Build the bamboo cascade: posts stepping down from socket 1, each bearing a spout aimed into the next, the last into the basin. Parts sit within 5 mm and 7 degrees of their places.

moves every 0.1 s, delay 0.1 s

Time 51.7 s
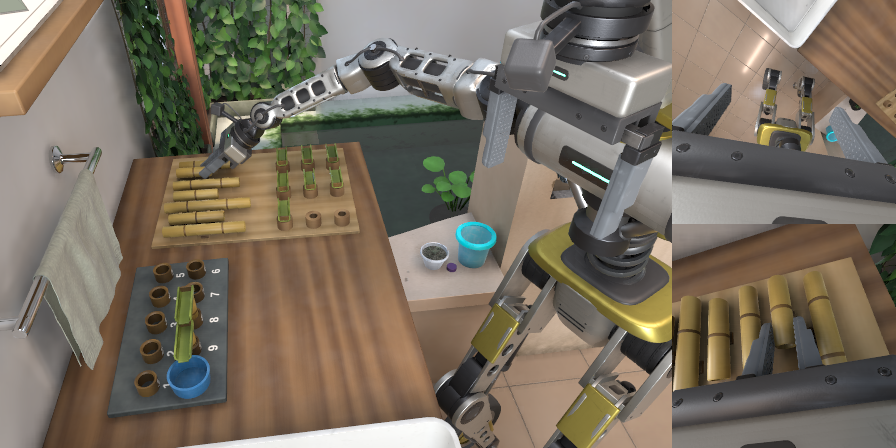C540 R417677518424564492489500599022e523612516 L547569345500600500446500584110e615537342

R505485495500506494500
R505488496500507494500
R506489494500509493500
R510489487500512490500
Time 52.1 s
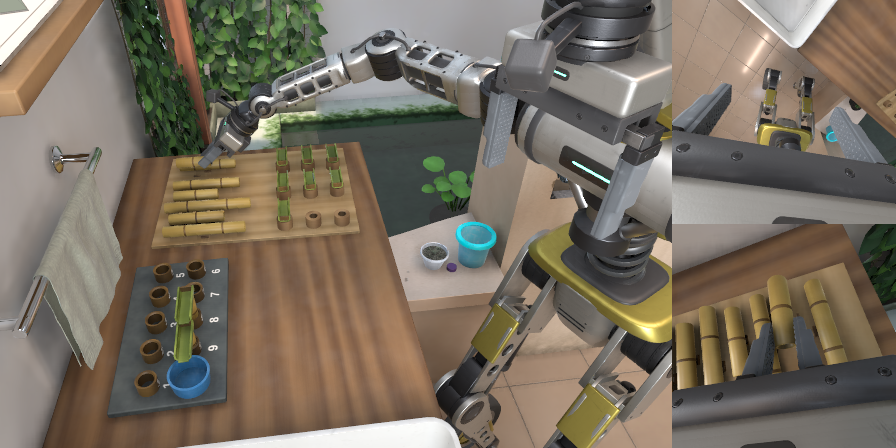C540 R419670517429570498498501600022e526608519 L547569345500600500446500584110e615537342

R512490481499514488500
R513492479499515488500
R513494477498515488500
R513495477497515489500
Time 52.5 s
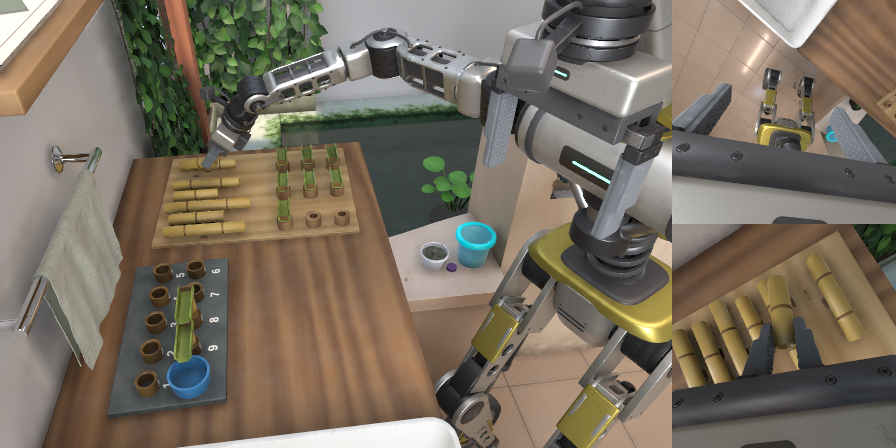C540 R425666508443581511519500598022e526607518 L547569345500600500446500584110e615537342

R513496475496514488500
R512497474496514488500
R511497474495514489500e484496484 Le500500500
R510496473495514489500
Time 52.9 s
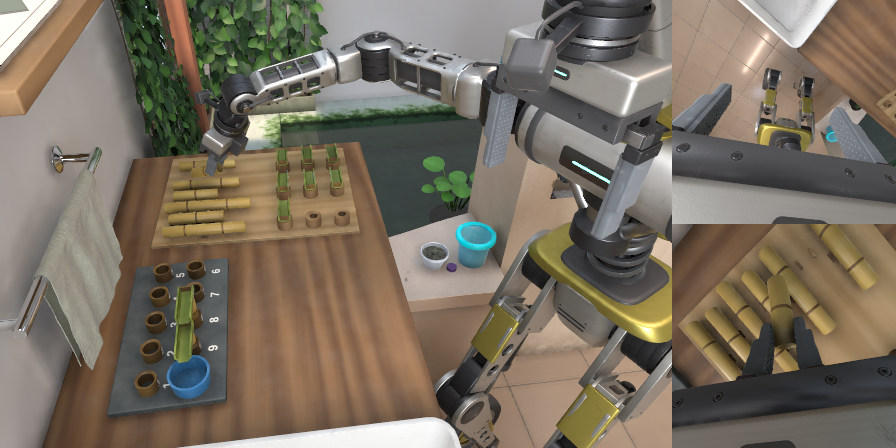C540 R431664497461591517541500591022e520607513 L547569345500600500446500584110e615537342

R510496473494515489500
R509497472493515490500
R508497472493514490500
R508496471492514490500
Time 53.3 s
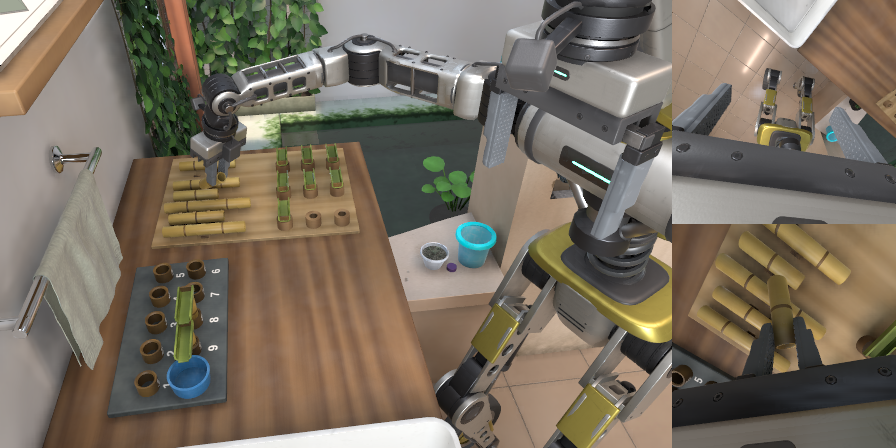C540 R435663485480597514560501580022e513605505 L547569345500600500446500584110e615537342

R507496471492514491500
R506496471491514492500
R505496470491514492500
R504496470491514493500
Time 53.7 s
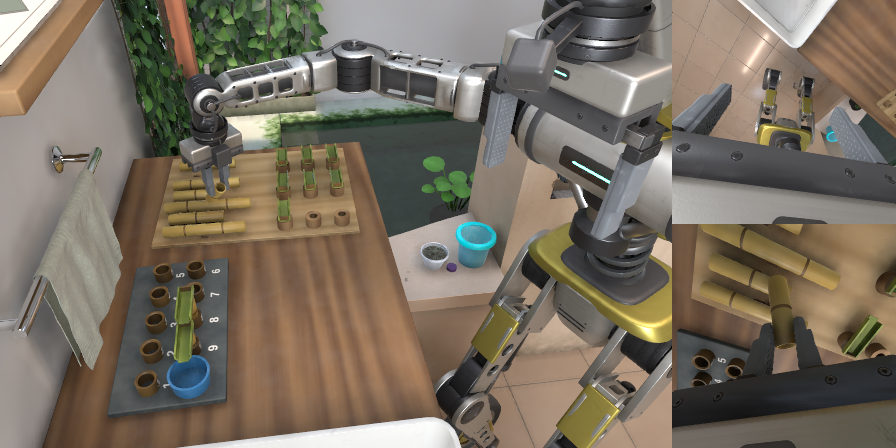C540 R438661472496600504576501565022e508605497 L547569345500600500446500584110e615537342

R503496469490514493500
R503495470489514494500
R502495470489514495500
R501495470489515495500
